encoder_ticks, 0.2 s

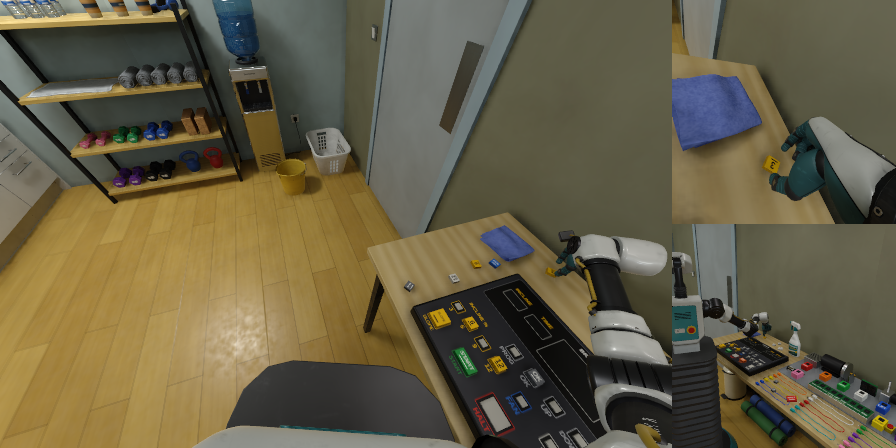R joints 24 47 60 34 -56 15, 477 -659 42, 0 1 -100, 83 -55 -1, 23, tips 15 21 124, 15 73 126, 7 44 74, -10 40 66, -21 39 59. Torso joints 399. Base. Camera 76 -2 649, 66 4 -75, 5 -100 0
2318,2585,2731,2434,1416,2216,23,15,21,124,15,73,126,7,44,74,-10,40,66,-21,39,59,399,0,0,2048

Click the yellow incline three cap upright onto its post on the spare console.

2313,2586,2736,2435,1415,2219,23,15,21,124,15,73,125,7,44,75,-10,40,66,-21,39,59,399,0,0,2048
